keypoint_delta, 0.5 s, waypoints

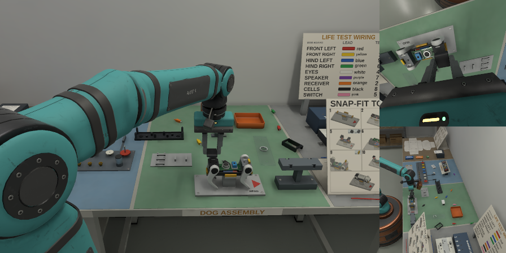R 70 479 721, 0 100 1, -100 0 0, 32. Camera 616, 0 48 87, 100 0 0

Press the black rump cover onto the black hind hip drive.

R505509491497500500506501499
